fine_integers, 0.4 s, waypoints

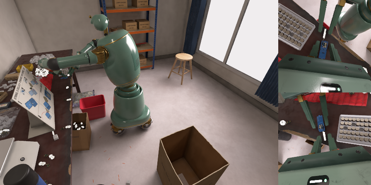R 547 151 744, 34 63 -70, 88 -47 0, 22. L 569 205 747, -28 -50 -82, -88 48 1, 33. Base. Camera -431 1236 1450, 20 -78 -59, -97 -24 0
54724,15086,74362,-22153,-13259,-9304,2239,56905,20521,74742,13187,-22160,4100,3312,0,0,0

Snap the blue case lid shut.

54770,15103,74343,-22123,-13201,-9371,2239,56882,20346,73910,13164,-22144,4132,3312,27,7,-1
